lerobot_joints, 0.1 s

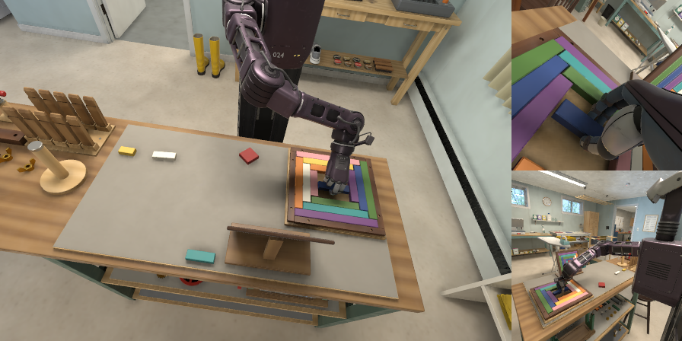R joints 85 -3 -109 83 50 -81 111, 518 114 43, 1 2 -100, 97 -25 1, 19, tips 13 22 104, 20 53 106, 5 54 105, -9 35 48, -18 34 43. Torso joints 652. Base. Camera 890 -224 665, -58 13 -81, 10 99 9
{"j1.pos": 85.0, "j2.pos": -2.6, "j3.pos": -108.8, "j4.pos": 82.7, "j5.pos": 49.8, "j6.pos": -80.7, "j7.pos": 110.9, "grip.pos": 23, "thumb_x.pos": 12.5, "thumb_y.pos": 22.2, "thumb_z.pos": 104.2, "index_x.pos": 20.1, "index_y.pos": 53.1, "index_z.pos": 105.7, "middle_x.pos": 4.8, "middle_y.pos": 53.7, "middle_z.pos": 105.3, "ring_x.pos": -8.6, "ring_y.pos": 34.5, "ring_z.pos": 47.6, "little_x.pos": -17.9, "little_y.pos": 34.4, "little_z.pos": 43.3, "t1.pos": 652.2, "forward.pos": 0.0, "left.pos": 0.0, "turn_left.pos": 0.0}

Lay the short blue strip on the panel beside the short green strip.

{"j1.pos": 84.1, "j2.pos": -2.5, "j3.pos": -108.2, "j4.pos": 82.5, "j5.pos": 48.9, "j6.pos": -81.1, "j7.pos": 110.6, "grip.pos": 6, "thumb_x.pos": 12.5, "thumb_y.pos": 24.2, "thumb_z.pos": 103.7, "index_x.pos": 20.1, "index_y.pos": 52.2, "index_z.pos": 105.2, "middle_x.pos": 4.8, "middle_y.pos": 53.3, "middle_z.pos": 104.8, "ring_x.pos": -8.8, "ring_y.pos": 34.6, "ring_z.pos": 47.4, "little_x.pos": -17.5, "little_y.pos": 34.4, "little_z.pos": 43.3, "t1.pos": 652.7, "forward.pos": 0.0, "left.pos": 0.0, "turn_left.pos": 0.0}
